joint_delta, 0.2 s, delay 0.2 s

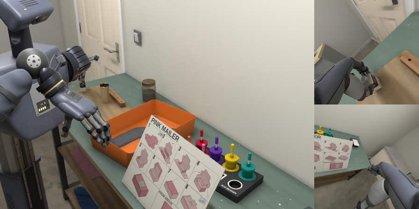R joints 89 54 -50 122 -99 100 -132, 459 -200 1321, 0 0 -100, 97 26 0, 96, tips 15 -12 123, 21 106 124, 4 106 125, -13 107 122, -28 104 102. L joints -53 34 118 34 17 -55 28, -379 766 961, 0 0 -100, 79 -62 0, 29, tips 15 -26 124, 23 -69 125, 6 -69 125, -10 -40 61, -21 -40 55. Torso joints 831. Base. Camera 981 -782 1783, -42 79 -44, 89 46 -2

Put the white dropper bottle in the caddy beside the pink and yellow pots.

R499501500500500499499500 L478455515658550385454485t501487497i499507499m500506498r500499496l500500498 B500500500
